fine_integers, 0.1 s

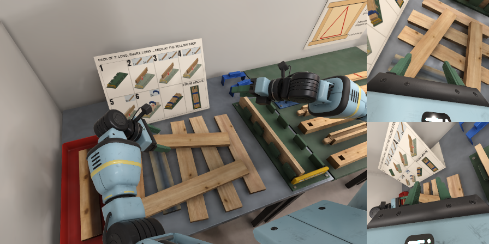R 548 17 202, 71 43 -55, 0 -79 -61, 40. L 518 318 87, 8 -66 -75, -99 -13 1, 80. Base. Camera 97 390 699, 60 -22 -77, -33 -94 1
54750,1744,20173,-23174,3343,-9692,3977,51798,31805,8730,19272,-16836,7197,8006,0,0,0

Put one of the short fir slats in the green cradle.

54780,1725,20146,-23171,3341,-9683,3977,52364,28826,8500,17674,-18117,6705,8006,4,0,0
